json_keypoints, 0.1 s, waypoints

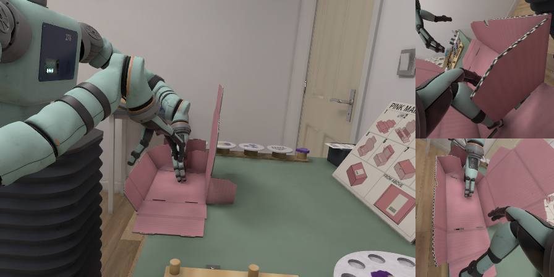R 374 -155 912, -6 -3 -100, 71 70 -7, 81, tips 13 -22 97, 18 100 98, 4 101 99. L 418 64 814, 25 -2 -97, 0 100 -2, 70, tips 10 1 104, 18 -83 105, 4 -80 105. Base. Camera 479 -812 1117, 1 98 -21, 100 1 8
{"right": {"points": [382.1, -151.5, 1031.6, 338.5, -190.0, 915.2, 410.4, -120.0, 908.6], "thumb": [12.5, -21.5, 96.8], "index": [18.2, 100.3, 97.8], "middle": [3.6, 100.9, 98.7]}, "left": {"points": [387.5, 65.9, 929.8, 417.9, 108.9, 812.9, 418.2, 18.5, 814.7], "thumb": [9.9, 1.4, 103.8], "index": [17.8, -83.4, 104.9], "middle": [3.7, -79.7, 105.2]}, "base": [0.0, 0.0, 0.000]}

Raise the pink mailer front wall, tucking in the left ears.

{"right": {"points": [373.6, -41.8, 1000.5, 291.4, -74.1, 905.0, 379.1, -38.8, 870.6], "thumb": [12.5, -21.7, 96.7], "index": [18.1, 99.6, 97.6]}, "left": {"points": [390.3, 66.0, 919.6, 420.2, 110.5, 803.5, 422.1, 22.2, 803.8], "thumb": [12.2, 0.4, 104.5], "index": [18.1, -80.3, 105.6], "middle": [3.7, -79.1, 105.2]}, "base": [-0.2, -0.1, 0.000]}
